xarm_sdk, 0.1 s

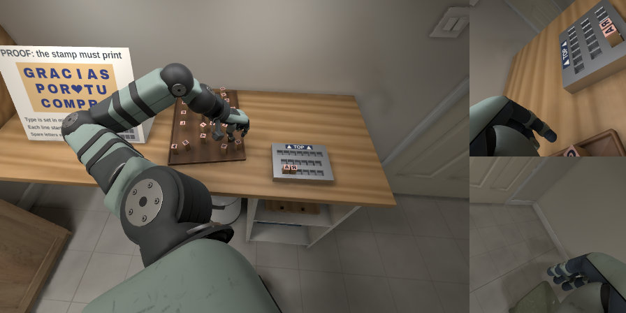R 398 -339 203, 0 0 -100, 94 -35 0, 81, tips 13 -10 103, 18 89 104, 3 90 105, -11 90 102. L 330 428 79, 0 0 -100, -100 7 0, 12, tips 13 -22 104, 13 -57 105, 5 -37 62, -8 -34 55. Base. Head 58 54. Camera 90 62 581, 31 49 -81, 85 -53 0
right.set_servo_cartesian([398.0, -338.9, 203.1, 179.8, 0.1, 69.6])
right.set_gripper_position(850)
right.move_thumb(12.5, -10.3, 103.3)
right.move_index(17.7, 89.0, 104.3)
right.move_middle(3.3, 89.6, 105.3)
right.move_ring(-10.5, 89.9, 102.2)
left.set_servo_cartesian([330.2, 427.9, 78.9, -180.0, 0.2, -93.9])
left.set_gripper_position(127)
left.move_thumb(12.7, -22.2, 104.4)
left.move_index(12.5, -57.0, 105.4)
left.move_middle(5.2, -36.7, 62.1)
left.move_ring(-8.3, -34.0, 55.5)
base.move(0.0, 0.0, 0.0)
head.move(58.0, 54.4)

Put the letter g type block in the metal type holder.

right.set_servo_cartesian([398.1, -339.0, 203.0, 179.9, 0.1, 69.6])
left.set_servo_cartesian([333.4, 430.9, 71.2, -180.0, 0.2, -93.9])
left.set_gripper_position(152)
left.move_thumb(12.7, -20.2, 104.4)
left.move_index(12.5, -57.4, 105.4)
left.move_middle(5.2, -36.8, 62.3)
left.move_ring(-8.3, -34.1, 54.8)
base.move(0.1, 0.1, 0.0)
head.move(57.9, 54.4)
